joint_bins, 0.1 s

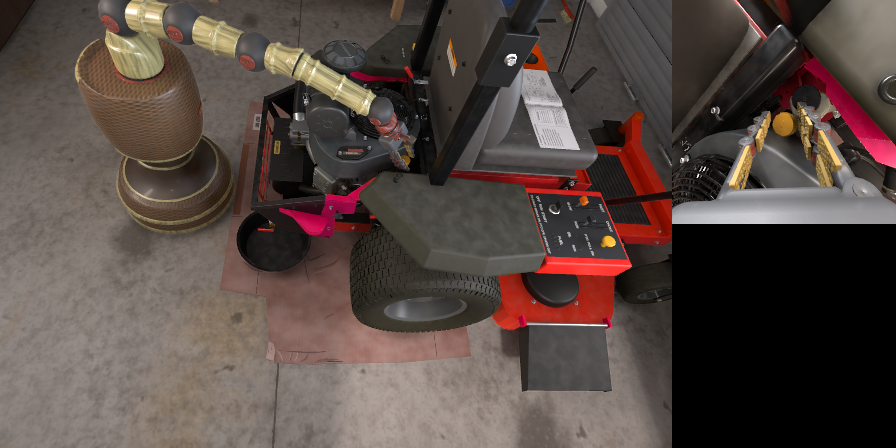R joints 19 81 3 21 19 47 -170, 992 -270 663, 53 6 -85, -52 -76 -38, 45. Torso joints 18. Camera 613 -1182 1727, 10 51 -86, 99 -1 11

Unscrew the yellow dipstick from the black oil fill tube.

128 127 128 129 129 127 139 107 128
